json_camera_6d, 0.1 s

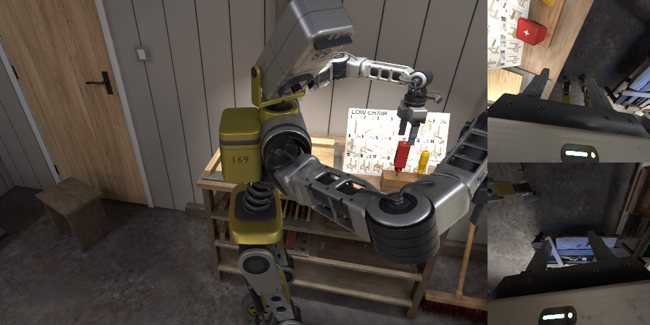R 456 121 683, 4 85 53, 100 -3 -4, 70. L 581 -91 1139, 4 87 50, -5 50 -86, 72. Base. Camera 1620, -4 -85 -53
{"right": {"position": [0.456, 0.121, 0.683], "rotation": [0.023, -0.529, 0.848, 0.999, -0.025, -0.043], "gripper": 0.070}, "left": {"position": [0.581, -0.091, 1.139], "rotation": [0.998, -0.009, -0.059, -0.046, 0.501, -0.864], "gripper": 0.072}, "base": [0.000, 0.000, 0.000]}

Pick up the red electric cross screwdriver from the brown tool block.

{"right": {"position": [0.456, 0.121, 0.683], "rotation": [0.023, -0.529, 0.848, 0.999, -0.026, -0.043], "gripper": 0.070}, "left": {"position": [0.595, -0.096, 1.166], "rotation": [0.953, -0.187, 0.237, 0.298, 0.470, -0.831], "gripper": 0.072}, "base": [0.000, 0.000, 0.000]}
